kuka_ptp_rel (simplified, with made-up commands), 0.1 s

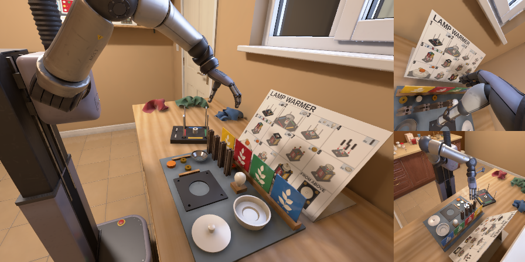R joints 146 30 34 103 -86 -67 98, 541 -184 257, 1 0 -100, 74 -67 1, 81, tips 13 -10 103, 18 89 104, 3 90 105, -11 90 102. Torso joints 821. Base. Camera 232 -715 458, 33 82 -47, 93 -36 2

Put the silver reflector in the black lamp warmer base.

PTP_REL {A1 -2.06, A2 -1.56, A3 -0.57, A4 1.74, A5 -1.06, A6 0.12, A7 6.73}
